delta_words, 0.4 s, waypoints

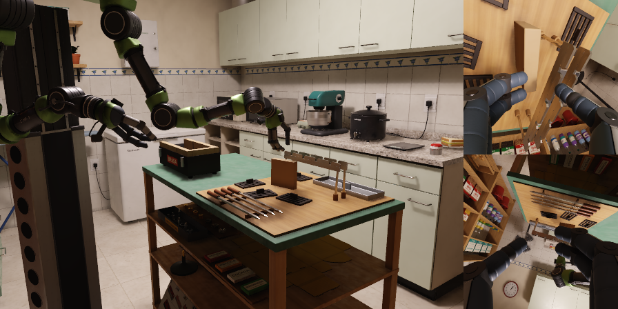R -236 151 977, 75 60 28, -55 34 76, 34, tips 0 -26 146, 12 25 147, -12 25 147. L 203 254 1409, 34 93 15, 66 -35 67, 33, tips 0 26 145, 12 -24 146, -12 -25 146. Base. Camera 440, 0 20 98, 100 2 0

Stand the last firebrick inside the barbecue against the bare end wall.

Rt500500500i500500500m500500500 L right 1 down 79 away 3 open 3t500501500i500498500m500498500 B500500500
